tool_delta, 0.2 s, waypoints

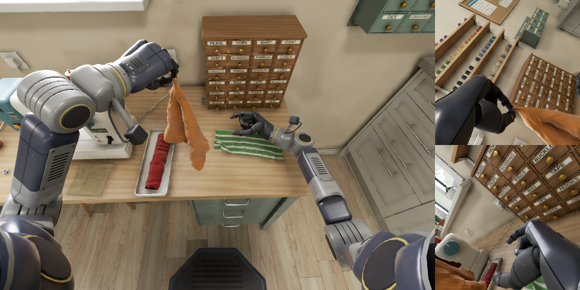R 64 532 461, -99 9 -9, -9 1 100, 39, tips 15 9 124, 15 84 126, 6 44 75, -10 40 66, -21 39 60. L -111 281 392, 12 71 69, -69 56 -46, 0, tips 16 -40 123, 17 -54 124, 6 -45 63, -10 -43 56, -22 -42 51. Base. Head 0 55. Camera 904, 0 82 57, 100 0 0

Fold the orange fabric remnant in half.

R500500500t500500500i500500500m500500500r500500500l500500500 L499500500503500516500t500488495i502512495m500500500r500500500l500500500 B500500500
